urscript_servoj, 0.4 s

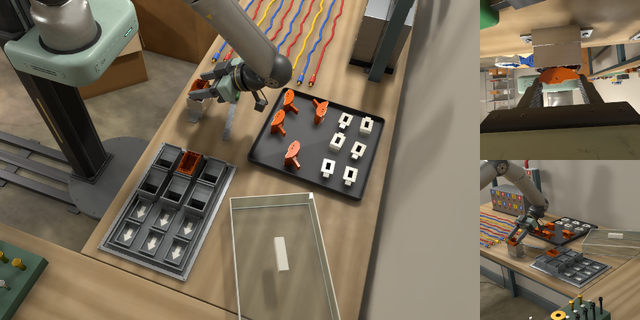R joints 14 57 18 87 -11 98 10, 432 -24 85, -86 0 -51, -1 -100 1, 61. Torso joints 574. Base. Camera 774 -690 814, -19 54 -82, 94 35 2
servoj([0.2503, 0.9911, 0.3097, 1.5184, -0.1940, 1.7149, 0.1658])
rq_move(114)
set_torso([0.574])
set_base([0.000, 0.000, 0.0000])

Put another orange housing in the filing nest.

servoj([0.2371, 1.0523, 0.2977, 1.4583, -0.1898, 1.7958, 0.1632])
rq_move(122)
